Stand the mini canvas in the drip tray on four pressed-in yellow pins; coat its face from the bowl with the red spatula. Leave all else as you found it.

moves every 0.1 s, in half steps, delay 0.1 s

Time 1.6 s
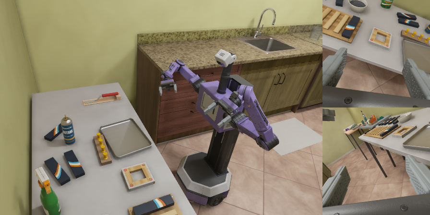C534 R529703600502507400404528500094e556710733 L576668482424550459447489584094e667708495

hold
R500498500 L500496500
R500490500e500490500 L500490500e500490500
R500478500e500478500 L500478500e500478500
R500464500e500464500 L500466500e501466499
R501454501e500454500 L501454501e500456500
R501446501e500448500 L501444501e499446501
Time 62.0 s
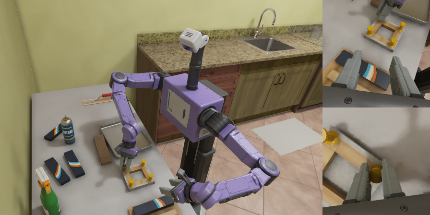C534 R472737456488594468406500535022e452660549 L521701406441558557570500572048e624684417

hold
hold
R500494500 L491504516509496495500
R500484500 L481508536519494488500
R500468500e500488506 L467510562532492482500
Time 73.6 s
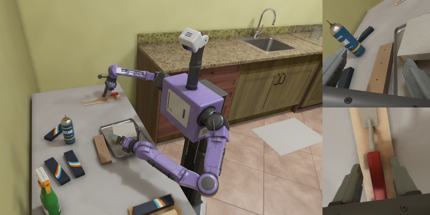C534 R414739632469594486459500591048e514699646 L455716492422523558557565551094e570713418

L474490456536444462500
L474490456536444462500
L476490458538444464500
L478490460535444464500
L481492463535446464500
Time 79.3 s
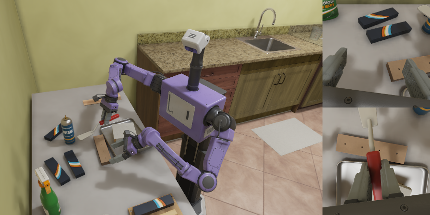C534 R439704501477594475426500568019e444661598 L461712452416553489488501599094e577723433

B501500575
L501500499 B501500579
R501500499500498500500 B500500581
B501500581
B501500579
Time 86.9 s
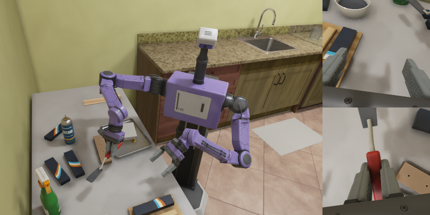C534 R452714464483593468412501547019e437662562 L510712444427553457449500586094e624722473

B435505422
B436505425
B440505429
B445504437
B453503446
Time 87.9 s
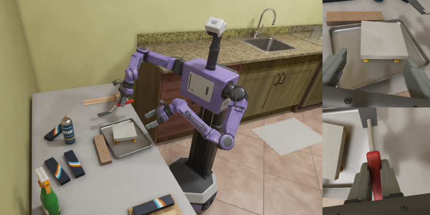C534 R452714569471593477440501580019e479662663 L496712526416553491490501600094e611723503

hold
hold
L501498504
hold
R501500501
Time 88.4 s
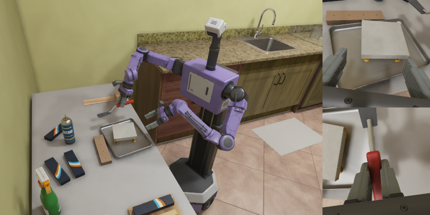C534 R451714567471593478440500580019e479662663 L495712525416553492490501600094e611722503

hold
hold
hold
hold
R499500490500488500500 L489518512500494500500 B500500500
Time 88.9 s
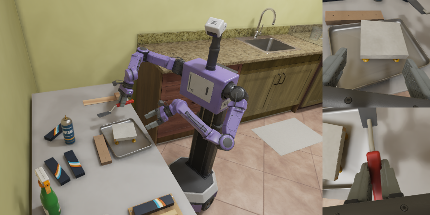C534 R451714567471593478440500580019e479662663 L495712525416553492490500600094e610722503

R497502479500476500500 L478540520500488500500
R495506470501464499500 L461564532500480500500
R492506467501460499500 L454576536501478501500
R493506466501456499500 L454578533501480501500e471530561
R493506466500456500500 L460574522500484500500e480526553
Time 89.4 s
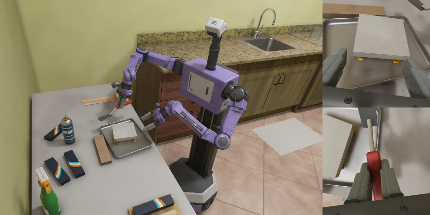C534 R451715563476594474426500567019e478662660 L489722530417553483480500598094e606726509

R495506464500456500500 L470564508e489518539
R495504464500456500500 L476552500
R495506464500456500500 L479536495
R495506464500456500500 L482520495
R493506466500456500500
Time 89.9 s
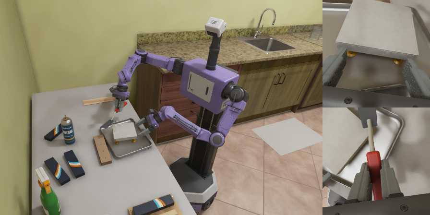C534 R449716555487594468407500538019e476663654 L482736532418553477473500596094e603730518

R495504467503456500500e494512460 L496502498
R495508467503458500500e495516461
R496514469500460500500
R497528479500472500500
R499540490e498530489
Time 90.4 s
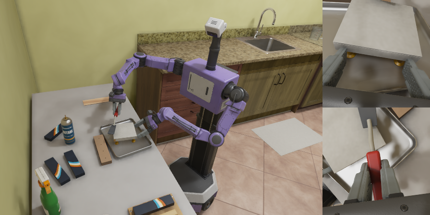C534 R448718547499594467400500504019e475666645 L480737532418553477474500596094e602730518

R504536499e499526499
R511524503e498522504
R519508507500500500500e500508508
R529506509503498500500e502498514
R539504511e501496513
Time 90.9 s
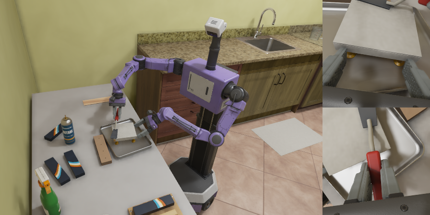C534 R449725546501594466400500498019e475670645 L480737532418553477474500596094e602729518

R546504513
R552504516
R553504517506500500500
R553504517
R552504516507500499500
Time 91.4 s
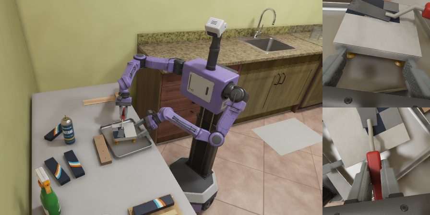C534 R460725549500594466400499498019e475669651 L480737532418553478474500596094e602730518

R552504516
R552504516
R552504516
R552504516
R552504516
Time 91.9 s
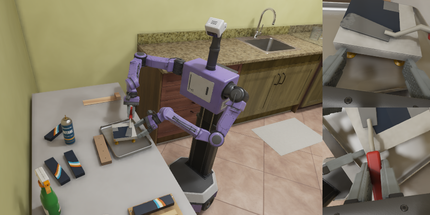C534 R471724552500594467400499498019e476668654 L480737532418553478474500596094e602730518

R549504516e501502504
R533504510507500499500
hold
hold
hold
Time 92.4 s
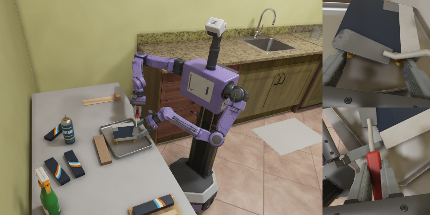C534 R479724555500595468400499498019e476668656 L480737532418553478474500596094e602730518

R479490500503498497500
R453478499
R414476499 L500500500
R388486503499500501500
R373494508
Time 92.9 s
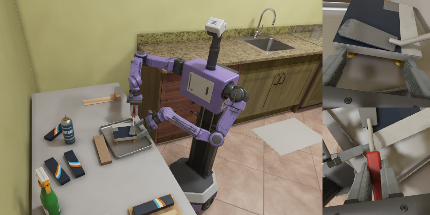C534 R469721555502595469400501497019e476667655 L480737532418553478474500596094e602730518

R373500511
R391506506e494524478
R416514502e496558477 Le501502501
R453520502e499562487
R483522505e501540499
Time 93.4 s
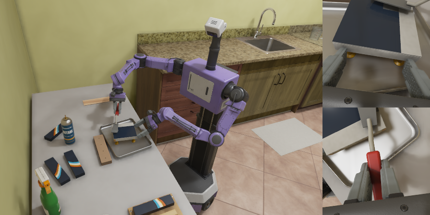C534 R445723556501595468400501497019e475675651 L480737532418553478474500596094e602730518

R508514506e502516509
R525506507
R538502509503500500500
R546502513504500499500
R550502514
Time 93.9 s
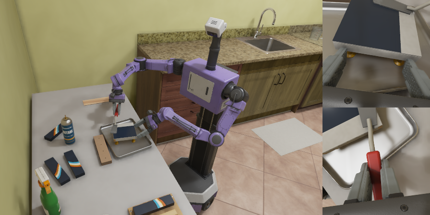C534 R447725557500595468400500498019e476677654 L480737532418553478474500596094e602730518

R552504516
R552504516
R553504514
R553504514507500499500
R553504514
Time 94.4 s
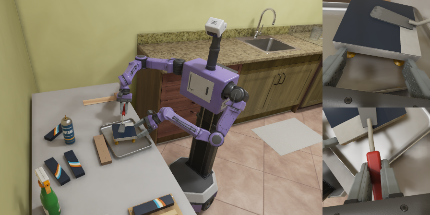C534 R459725560500595468400500498019e477676660 L480737532418553478474500596094e602730518

R553504517
R553504517
R553504517e505506512
R550504514506498498500e502504506
R533504510
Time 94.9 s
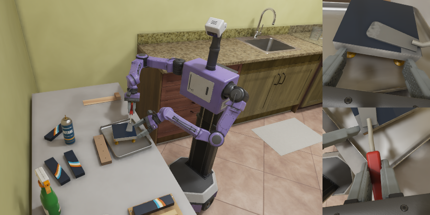C534 R471725564500595468400499498019e479675665 L480737532418553478474500596094e602730518

hold
hold
hold
hold
R500478500 L510486502
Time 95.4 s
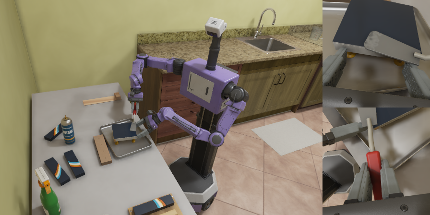C534 R475724565501595469400500498019e479675666 L480737532418553478474500596094e602730518

R497454505506502500500 L520470504
R476444524503514500500 L521442505
R455456548500526500500 L517420504
R435476571499536501500 L512402505e473472479
R426490582499540501500 L508400506
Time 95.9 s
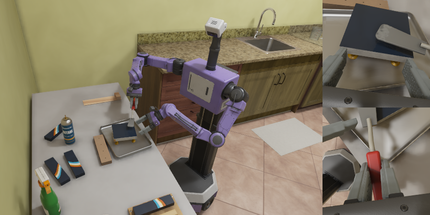C534 R471717569498596471400500505019e480672668 L484728532418553478474500596094e601728515

R422500583499542501500 L505412506
R423502582500542500500 L504430502
R423502582500542500500 L503458497
R424502583501542501500
R423502585500542503500
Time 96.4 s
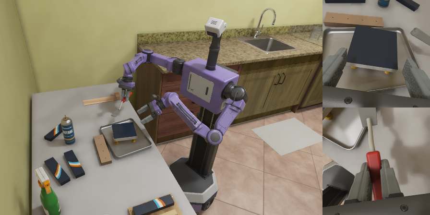C534 R452716590488595472408500540019e489671684 L485710533418553478474500596094e595720510

R423502585499542501500
R423502585499544501500
R424502583500544500500
R424502583500542500500
R424502583500542500500
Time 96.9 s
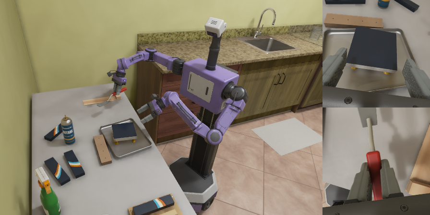C534 R436716607480595477425500566019e494671690 L485709533418553478474500596094e595720510

R424502586500542503500
R426506585500542503500
R432524577500538503500
R444546563500532500500
R464568540500522500500
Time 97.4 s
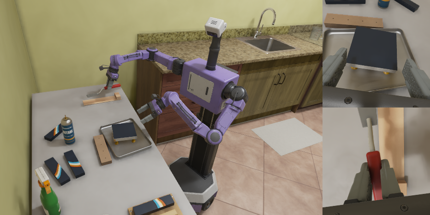C534 R418719628472595485453500588019e496671692 L485709533418553478474500596094e595720510

R482580519
R496578504
R501564499
R503546500
R503532500
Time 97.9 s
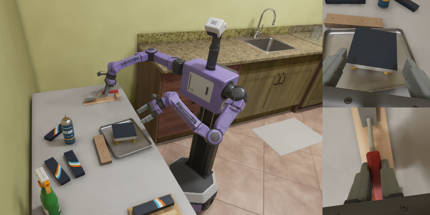C534 R414734632471595487459500591019e495672691 L485710533418553478474500596094e595720510

R503518500
hold
hold
R500500500500500500536
hold
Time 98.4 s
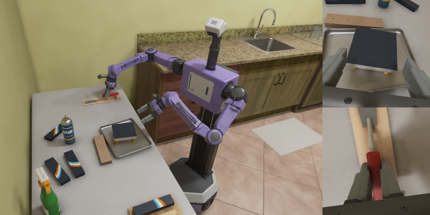C534 R414739632471595487459500591019e495672691 L485709533418553478474500596094e595720510

hold
hold
R500494500
R500472500
R500444500
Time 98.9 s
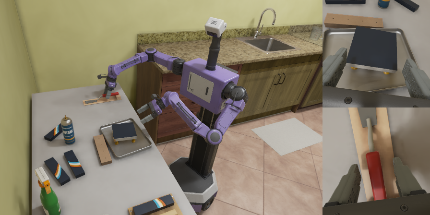C534 R414738632471595487459500591055e495672691 L485710533418553478474500596094e595720510

R501412499
R501394499
R501398499
R500416500
R499450499
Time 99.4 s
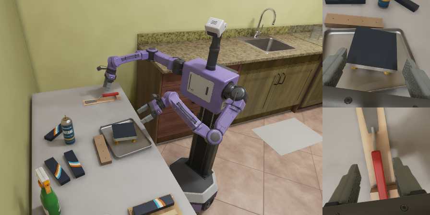C534 R414720632471595487459500591055e496671692 L485709533418553478474500596094e595720511

R499478499
R500496500
hold
hold
hold
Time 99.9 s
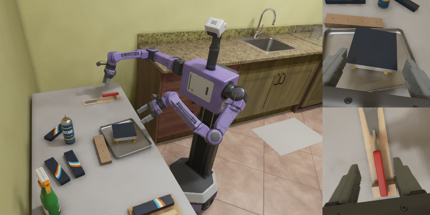C534 R414714632471595487459500591055e495671691 L485710533418553478474500596094e595720510

hold
hold
hold
hold
hold
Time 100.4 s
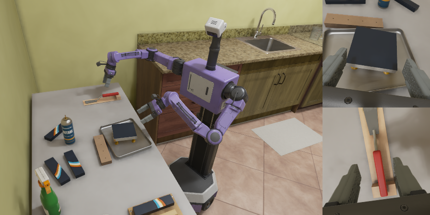C534 R414714632471595487459500591055e495671691 L485710533418553478474500596094e595720510

hold
hold
hold
hold
hold
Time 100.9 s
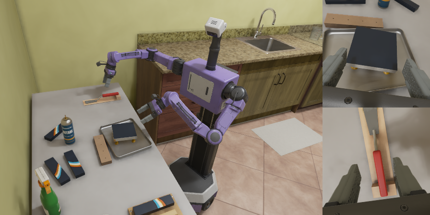C534 R414714632471595487459500591055e495671691 L485710533418553478474500596094e595720510

hold
hold
hold
hold
hold
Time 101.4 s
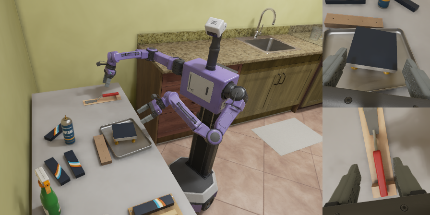C534 R414714632471595487459500591055e495671691 L485710533418553478474500596094e595720510

done
